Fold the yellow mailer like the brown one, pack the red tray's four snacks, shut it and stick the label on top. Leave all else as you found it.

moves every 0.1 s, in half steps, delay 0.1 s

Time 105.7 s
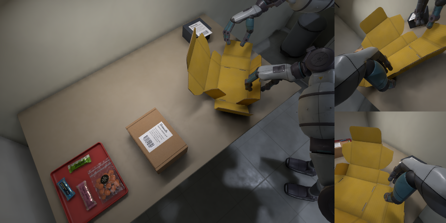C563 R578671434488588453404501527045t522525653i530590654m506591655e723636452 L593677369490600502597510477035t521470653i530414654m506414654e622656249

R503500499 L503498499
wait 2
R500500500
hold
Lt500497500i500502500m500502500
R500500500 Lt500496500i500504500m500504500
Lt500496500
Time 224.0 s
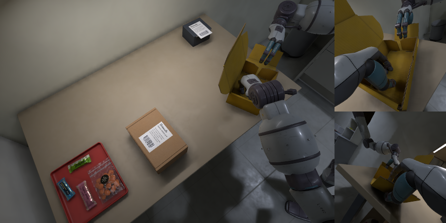C563 R615684414469580449458440431042t521525653i530588654m506588654e737642415 L585687364515599505518503402030t522468654i530416655m506418653e612655229

R492468488503500497500t500504500
R490460478506500496500 Lm500490504
R487454470506500496500t501505500
R483452461506500496500e507478514 Lt497501499m500489504
R479456455504500495500e503480512
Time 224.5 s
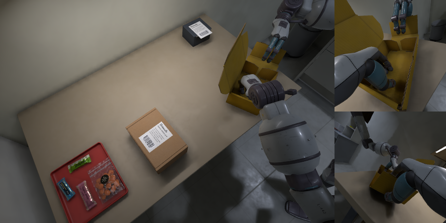C563 R613672407471584454456445428040t520527654i530588654m506588654e740638418 L585687364515599506518503402030t521468653i530416655m506418654e612655229

R476464452504500495500t503504499
R480476458503500497500 Lm499488505
R488488477
R495498496500500500500t501501500 Lt499501501
hold
